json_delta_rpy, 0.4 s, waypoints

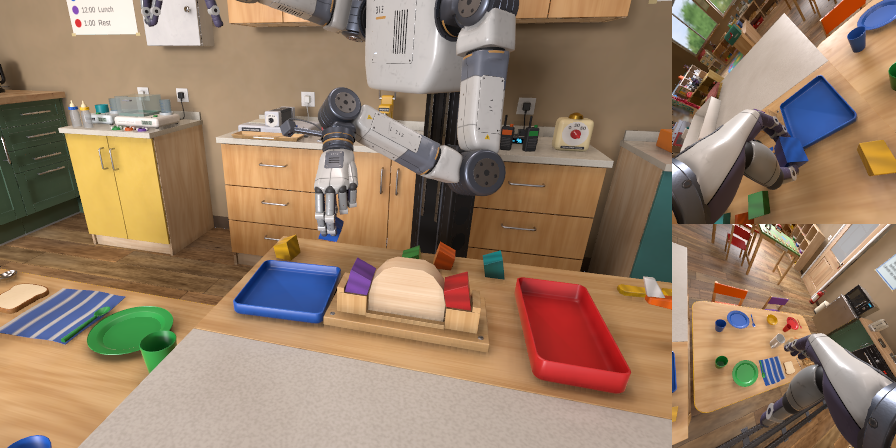R 625 7 458, 0 0 -100, 100 0 0, 96, tips 15 -12 123, 21 106 124, 4 106 125, -13 107 122, -28 104 102. L 462 246 100, -6 4 -100, -64 -77 1, 39, tips 15 -20 124, 23 -73 125, 6 -73 125, -10 -41 57, -21 -40 52. Base. Camera 846 865 400, -50 -78 -38, -84 54 0

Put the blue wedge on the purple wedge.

{"right": {"position": {"x": -0.1, "y": -0.2, "z": 0.1}}, "left": {"position": {"x": 15.2, "y": 92.1, "z": 36.2}, "rotation": {"roll": -6.4, "pitch": -8.0, "yaw": -3.8}, "grip": 0.25, "thumb": {"thumb_x": 1.0, "thumb_y": -17.7, "thumb_z": -3.9}, "index": {"index_x": -0.9, "index_y": 9.9, "index_z": -2.0}, "middle": {"middle_x": -0.8, "middle_y": 8.8, "middle_z": -3.0}, "ring": {"ring_x": -0.2, "ring_y": -0.7, "ring_z": -0.7}, "little": {"little_x": -0.1, "little_y": -1.3, "little_z": -1.2}}, "base": {"forward": 0.1, "left": -0.1, "turn_left": 0.0}}
